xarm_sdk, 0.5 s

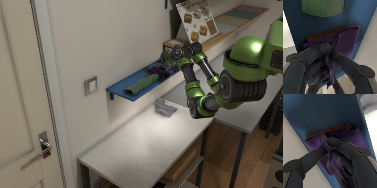R 726 -296 376, 54 0 -84, -80 29 -52, 0, tips 0 -10 146, 12 4 148, -12 7 148. L 716 -207 379, 51 -25 -82, 85 2 52, 0, tips 0 7 147, 12 -7 148, -12 -6 148. Camera -189 1071 1093, 55 -67 -50, -76 -64 1
right.set_servo_cartesian([726.1, -295.8, 375.8, -148.1, 8.9, -104.5])
right.set_gripper_position(0)
right.move_thumb(0.0, -9.9, 146.4)
right.move_index(11.5, 4.0, 148.0)
right.move_middle(-11.5, 6.6, 147.7)
left.set_servo_cartesian([716.3, -207.1, 378.7, 147.8, 13.0, 83.4])
left.set_gripper_position(0)
left.move_thumb(0.0, 7.4, 146.8)
left.move_index(11.5, -6.7, 147.9)
left.move_middle(-11.5, -6.1, 147.8)

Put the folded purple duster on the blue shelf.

right.set_servo_cartesian([716.4, -295.5, 365.5, -147.2, 9.1, -104.2])
right.move_thumb(0.0, 5.0, 139.7)
right.move_index(11.5, -8.8, 142.1)
right.move_middle(-11.5, -5.3, 142.5)
left.set_servo_cartesian([706.7, -207.5, 369.9, 146.9, 13.1, 83.9])
left.move_thumb(0.0, -7.3, 140.1)
left.move_index(11.5, 4.7, 143.2)
left.move_middle(-11.5, 4.9, 142.9)
